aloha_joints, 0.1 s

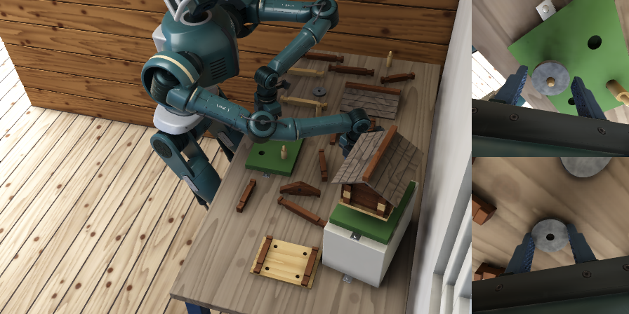R joints 68 -4 -67 37 -123 87 -24, 586 -21 12, 0 -1 -100, 88 -47 1, 47. L joints 95 12 -110 124 -97 71 -13, 265 3 70, 0 0 -100, 81 -59 0, 65. Torso joints 382. Base. Camera 924 -1248 1359, -38 59 -71, 88 47 -8
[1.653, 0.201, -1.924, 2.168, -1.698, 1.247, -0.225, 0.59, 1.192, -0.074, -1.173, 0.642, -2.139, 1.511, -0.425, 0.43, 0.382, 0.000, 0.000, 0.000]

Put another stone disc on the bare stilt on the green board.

[1.698, 0.271, -1.891, 2.208, -1.645, 1.268, -0.277, 0.59, 1.197, -0.028, -1.168, 0.752, -2.127, 1.564, -0.381, 0.34, 0.382, 0.000, 0.000, 0.000]
